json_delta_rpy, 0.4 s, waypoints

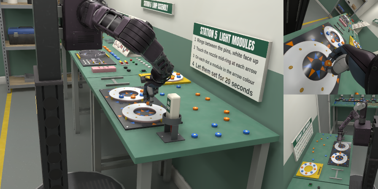R 281 -216 837, 1 0 -100, 0 100 0, 17, tips 12 24 104, 20 54 105, 5 54 105, -8 36 47, -18 35 42. Base. Camera -170 -1339 1303, 33 88 -34, 94 -34 4

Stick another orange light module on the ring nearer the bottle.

{"arm": {"position": {"x": -84.7, "y": -3.3, "z": -9.9}, "rotation": {"roll": 0.2, "pitch": 0.4, "yaw": 8.6}, "grip": 0.03, "thumb": {"thumb_x": 0.5, "thumb_y": 11.5, "thumb_z": -3.3}, "index": {"index_x": -0.9, "index_y": -5.4, "index_z": -1.4}, "middle": {"middle_x": 0.0, "middle_y": -6.3, "middle_z": -1.9}, "ring": {"ring_x": -0.5, "ring_y": -0.5, "ring_z": 0.5}, "little": {"little_x": 0.6, "little_y": -0.8, "little_z": 0.6}}, "base": {"forward": -0.1, "left": 0.0, "turn_left": 0.0}}
